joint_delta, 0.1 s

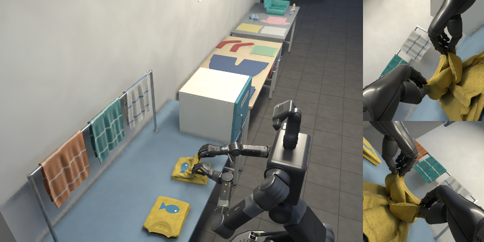R joints 3 31 -19 111 27 -13 -15, 511 -166 91, 77 16 -62, 48 51 72, 0, tips 15 50 120, 22 58 125, 4 56 125, -13 52 121, -27 54 109. L joints 39 19 -79 106 -44 -68 65, 493 -27 91, 78 5 -63, -59 39 -70, 0, tips 17 -45 122, 22 -59 126, 5 -54 124, -12 -50 122, -27 -52 110. Torso joints 293. Base. Camera -1 1249 1439, 34 -74 -58, -91 -40 -2

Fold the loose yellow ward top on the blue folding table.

R469502491476484612479500t507530480i498477489m501488494r500500500l500500500 L477496474470390500545500t505465477i498528486m500510495r500500500l500500500 B500500500
